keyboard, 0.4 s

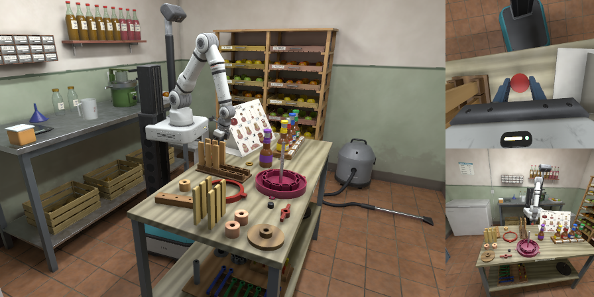R -28 577 1531, -23 96 14, 50 0 87, 40. Base. Camera 647, 0 35 93, 100 0 0

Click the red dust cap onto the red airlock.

> d73 r63 e2 x9
